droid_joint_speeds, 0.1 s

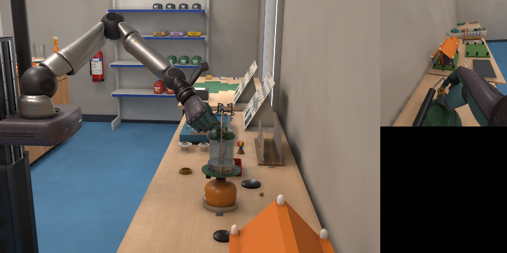R joints -50 60 -65 101 14 11 112, 657 -76 280, 71 -2 -71, -3 -100 0, 8, tips 15 31 124, 15 61 126, 7 45 62, -10 42 56, -22 42 51. Torso joints 764. Base. Camera 679 -1325 632, -9 96 -27, 100 9 0

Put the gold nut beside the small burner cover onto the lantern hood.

[0.01, 0.03, 0.02, 0.00, 0.02, -0.02, 0.01, 1.00, 0.000, 0.000, 0.000, 0.000, 0.000, 0.000, 0.000, 0.000, 0.000, 0.000, 0.000, 0.000, 0.000, 0.000, 0.000, 0.000, 0.000, 0.000, 0.00]
